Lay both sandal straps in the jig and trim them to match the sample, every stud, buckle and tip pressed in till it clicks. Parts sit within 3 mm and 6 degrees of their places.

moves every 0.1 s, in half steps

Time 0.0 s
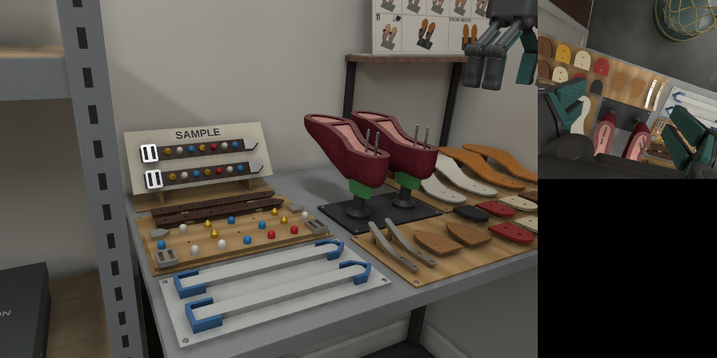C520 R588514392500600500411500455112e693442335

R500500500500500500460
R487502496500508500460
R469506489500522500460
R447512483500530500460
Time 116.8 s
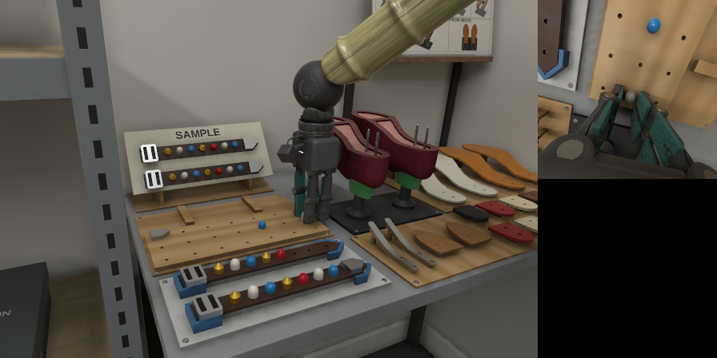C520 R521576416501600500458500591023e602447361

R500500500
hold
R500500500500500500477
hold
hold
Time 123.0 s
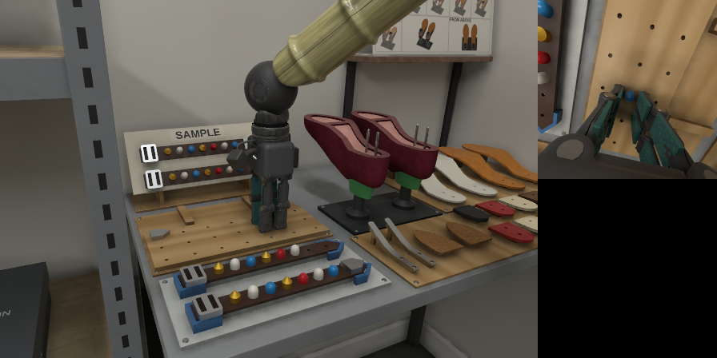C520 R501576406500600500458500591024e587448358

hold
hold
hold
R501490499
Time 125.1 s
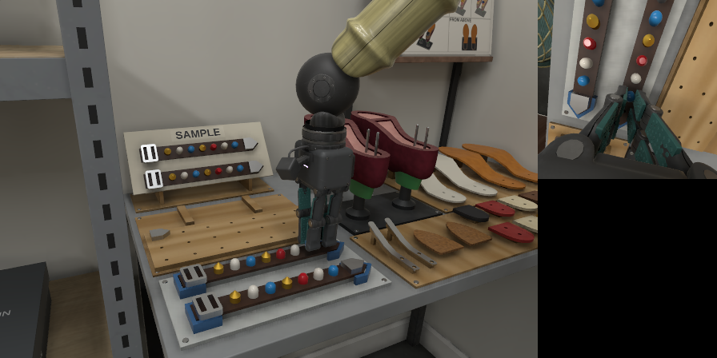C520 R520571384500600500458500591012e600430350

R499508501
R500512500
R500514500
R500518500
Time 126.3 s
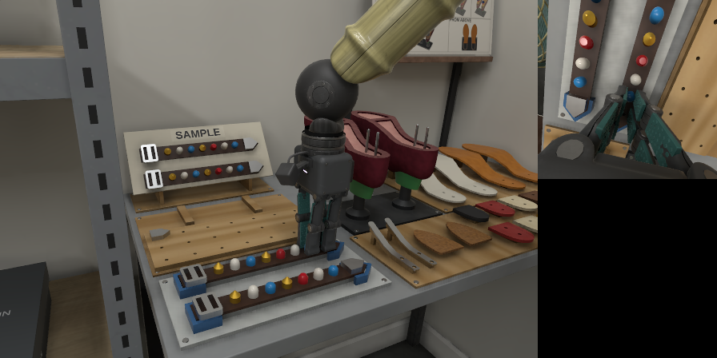C520 R520574384500600500458500591012e599432350

hold
R500502500500500500521
hold
hold
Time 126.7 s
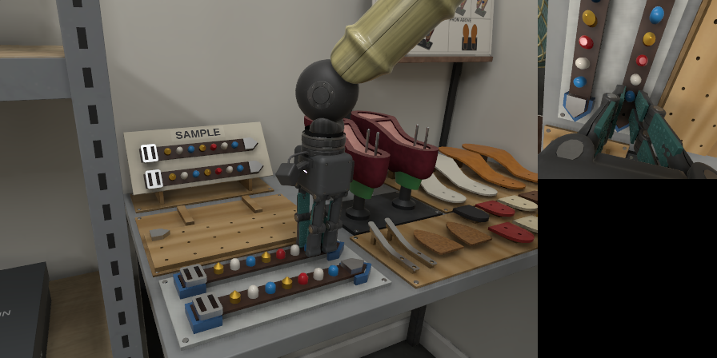C520 R520574384500600500458500591028e599431350

hold
R497498500
R494482500
R486466503
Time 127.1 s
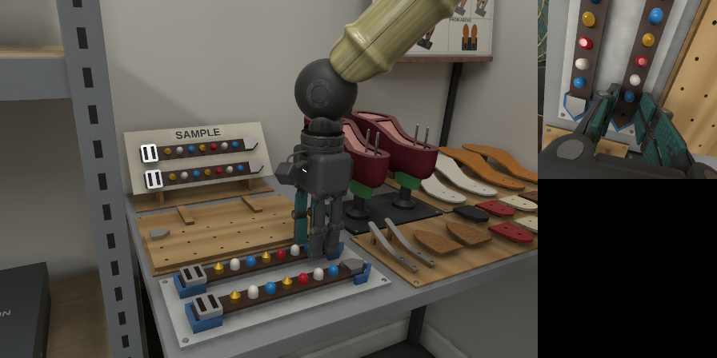C520 R519572384500600500458500591033e599431350

R455468509e483502497
R421482516e453522505
R400496520e432534507
R393500522e424540504
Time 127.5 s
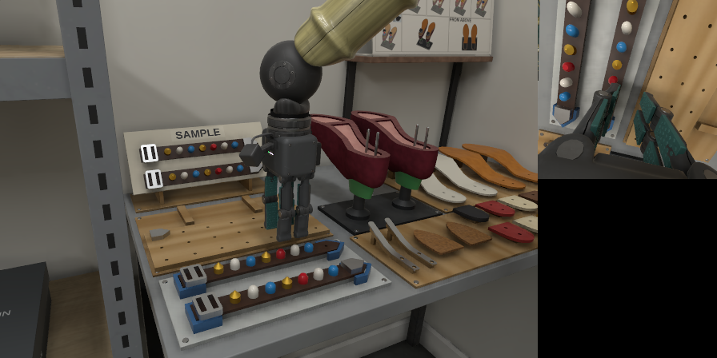C520 R505568387500600500458500591033e591434350

R391500520e421544504
R389500520e421548501
R390500522e421552499
R390500522e421556496
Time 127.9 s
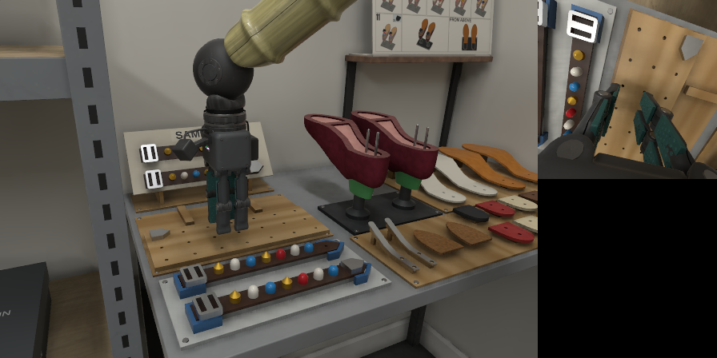C520 R481568392501600499458501591033e573445351

R392500523e419560494
R396506522e422564492
R421522516e436560494
R448534511e456552497
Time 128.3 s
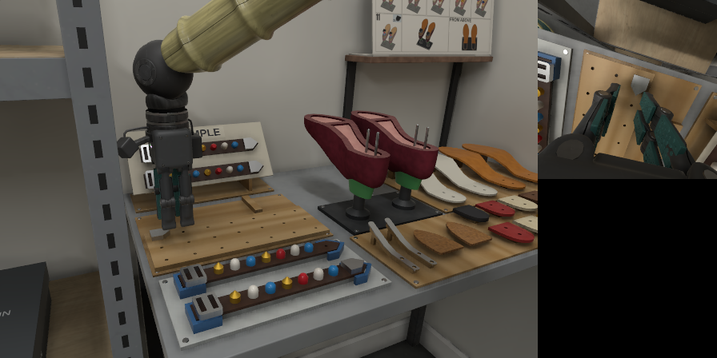C520 R459569396501600499458501591033e557459349

R476534508e477534500
R494526503e492516503
R500514500e501504501
R501506499
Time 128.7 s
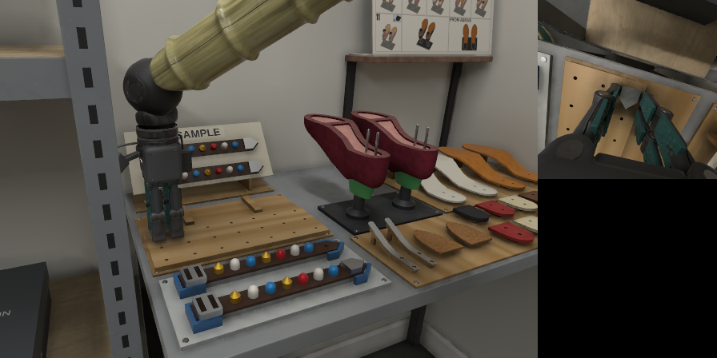C520 R456575397500600500458500591033e553464349

hold
R501500501
hold
hold
R500500500500500500467
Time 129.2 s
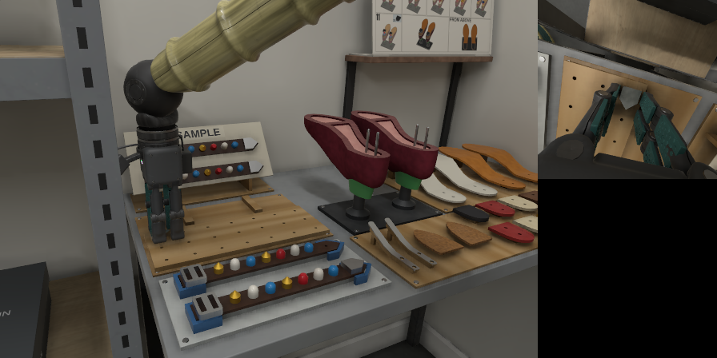C520 R456575397500600500458500591033e553464349

hold
hold
hold
R501498499
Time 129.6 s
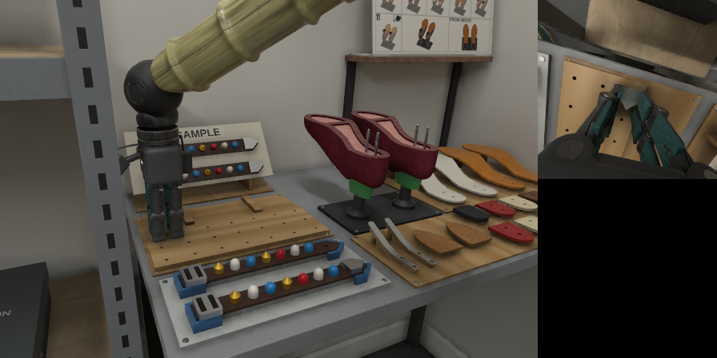C520 R456575397500600500458500591025e553464349

R501480499
R510462498
R541460495
R575472492e564440509
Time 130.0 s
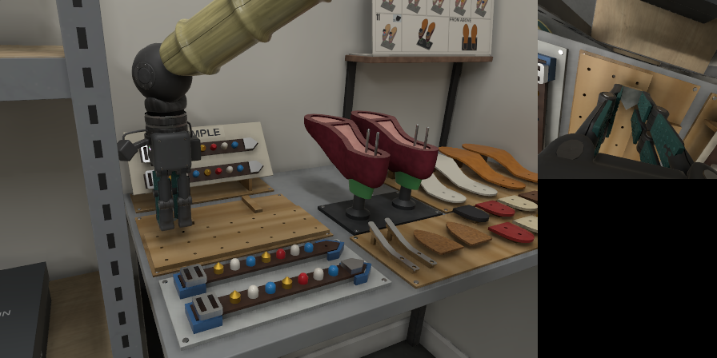C520 R462569396500600501458499591025e557458349

R597484488e579438513
R607494487e581442511
R610498484e582444507
R610500484e581450506
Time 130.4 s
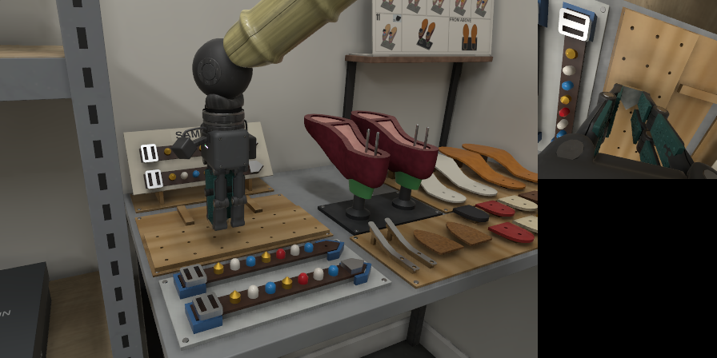C520 R486568393499600501458499591025e575444351

R611500485e581456503
R610500487e582458501
R610500487e579462499
R610500487e579464496
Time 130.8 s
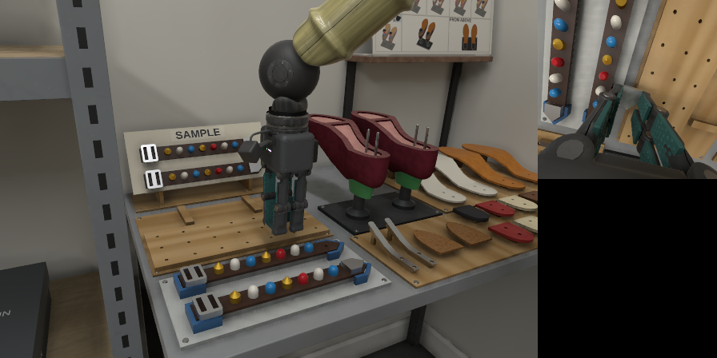C520 R510568390500600500458499591025e593435351

R602500487e573470496
R586502489e562476496
R562512493e541488498
R538518495e518500501
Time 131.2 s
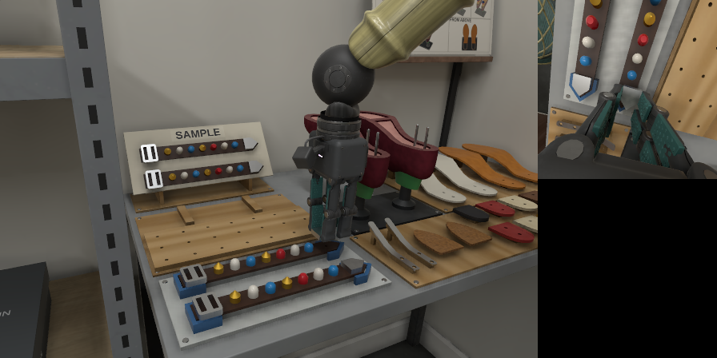C520 R527569388500600500458500591025e606430350

R518516498e504504504
R506510500e497504503
R500506500e496502501
Re497502500
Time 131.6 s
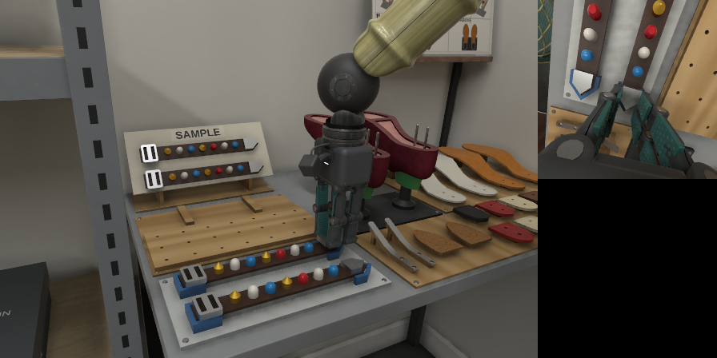C520 R528571387500600500458500591025e607430351

hold
hold
R500502500
R500508500
R500512500
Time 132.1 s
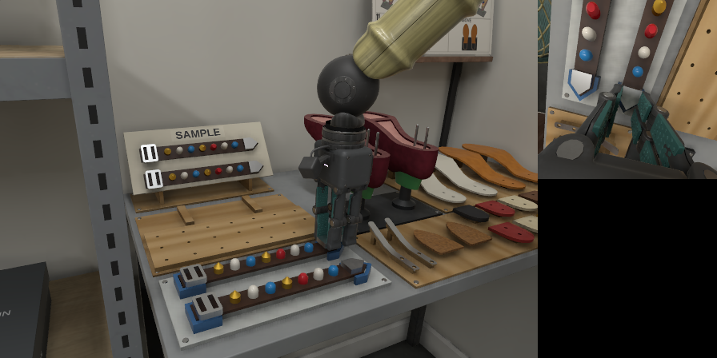C520 R528573388500600500458500591025e606431351

R500514500
R500520500
R500530500
R500534500500500500500e492518511
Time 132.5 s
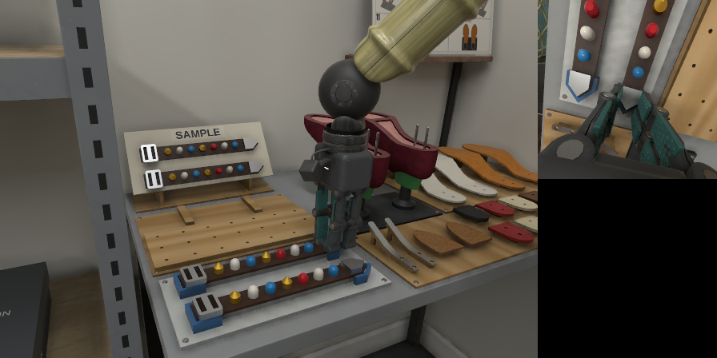C520 R528574387499600500458500591025e606432352

R500530500
R500516500
R500504500
R500502500
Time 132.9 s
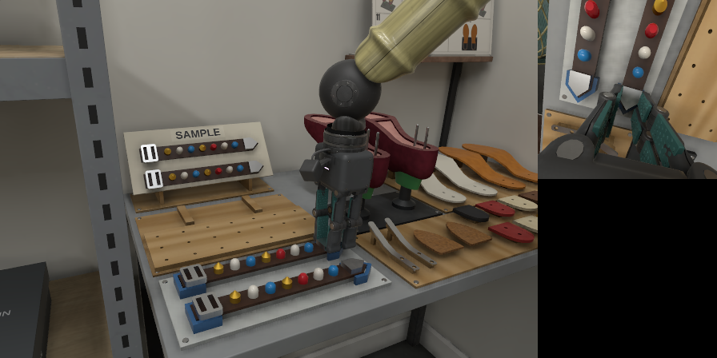C520 R528574387499600500458500591025e607432352

hold
hold
R500502500501500499515
hold
hold
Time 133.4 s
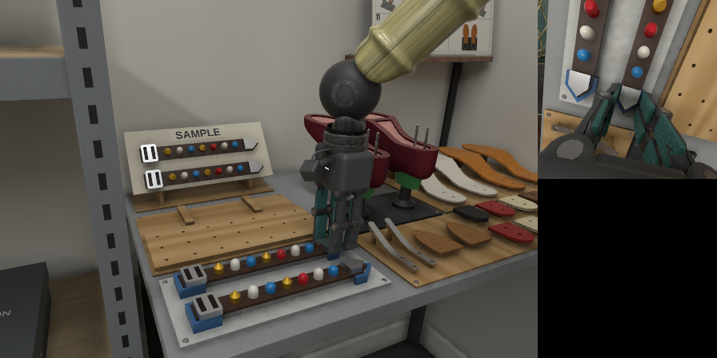C520 R528574388499600500458500591040e607432352

hold
R500492500
R500480500
R499464499e517486491
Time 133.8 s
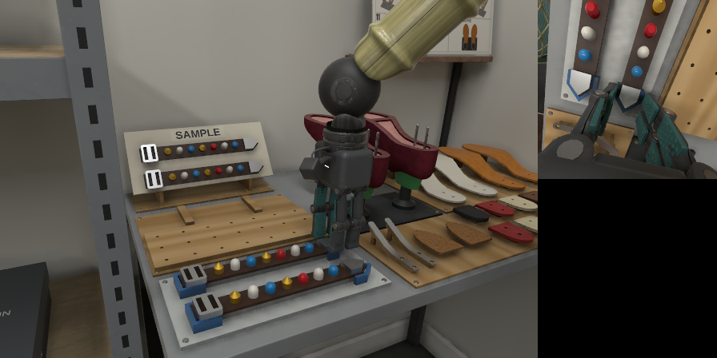C520 R528572388499600500458500591040e607430351

R500448497e525480488
R507436490
R515430479
R522436466
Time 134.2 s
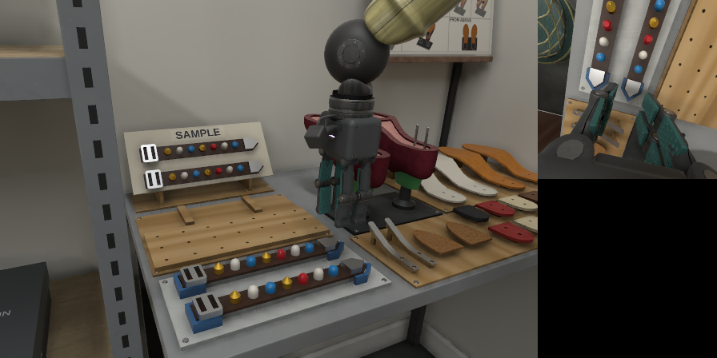C520 R530559385499600500458499591040e613423346

R530448454e545460465
R533462451e543468469
R527474457
R519482469
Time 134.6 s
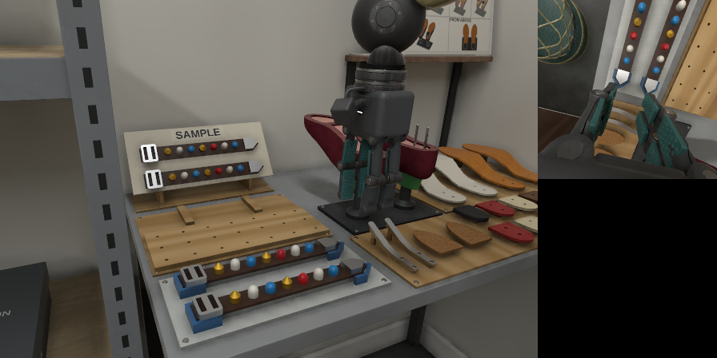C520 R536550375499600501458499591040e622415338

R510490481
R505496491
hold
hold
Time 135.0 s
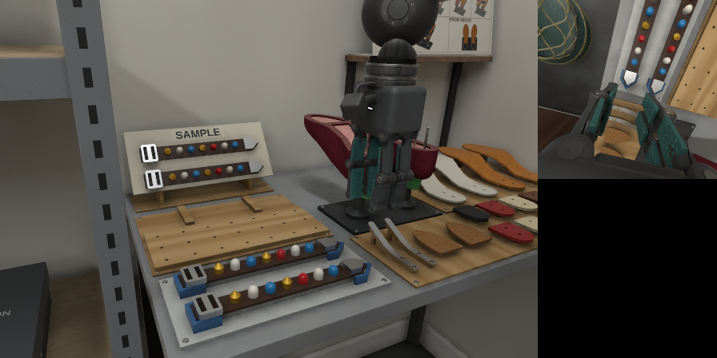C520 R538548373499600500458499591040e623413337

hold
hold
hold
hold
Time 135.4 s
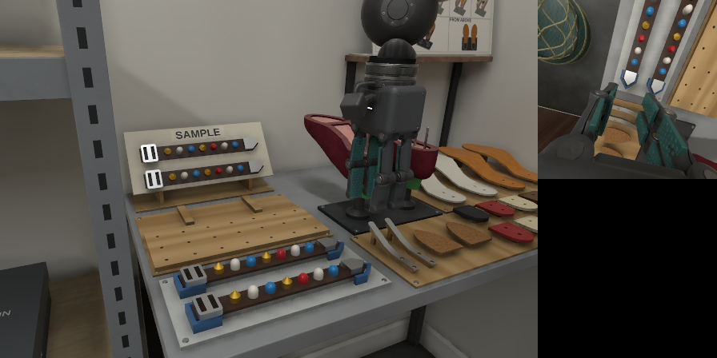C520 R538548373499600500458500591040e623414337

hold
hold
hold
hold
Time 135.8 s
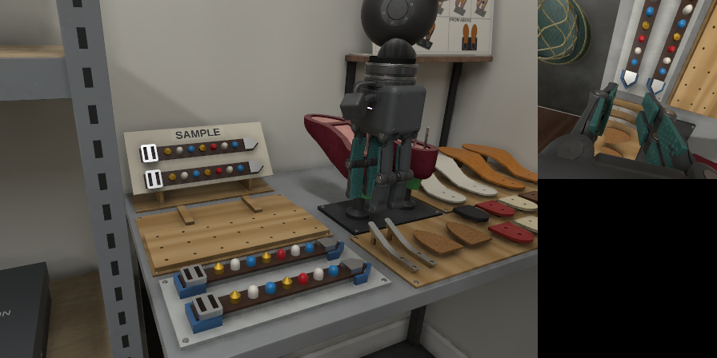C520 R538548373499600500458500591040e623414337

done
